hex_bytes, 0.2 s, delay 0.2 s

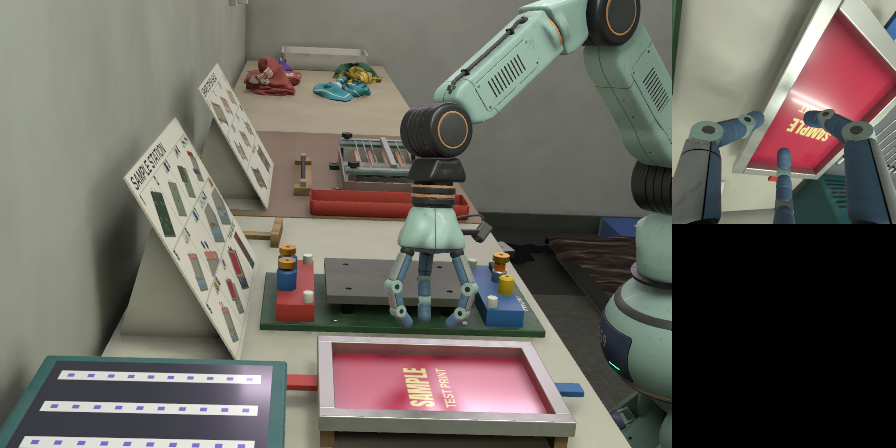R 145 471 1098, 0 97 -25, 0 -25 -97, 52, tips 0 -34 147, 30 17 146, -30 17 146. Base. Camera 561, 1 30 95, 100 -5 0

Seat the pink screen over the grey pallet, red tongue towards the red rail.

804807809800800800A1B800800800800800800800800800800800800
